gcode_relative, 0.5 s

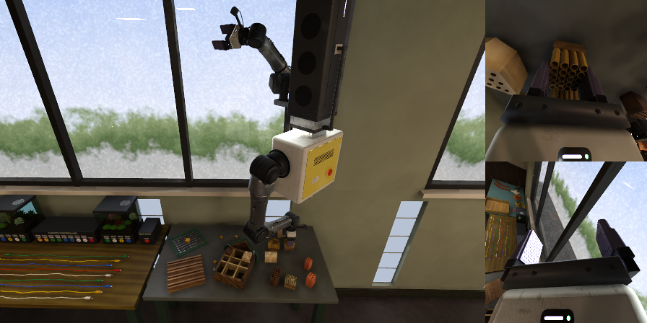R 400 175 1212, 90 44 -1, 36 -72 59, 94. L 98 -84 62, 0 0 -100, -73 68 0, 50. Base. Camera -566 891 1189, 67 -59 -44, -66 -75 0

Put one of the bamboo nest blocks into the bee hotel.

T2 G91 G1 X8.2 Y17.8 Z68.9 A0.4 B-0.1 C-1.0 S40.2
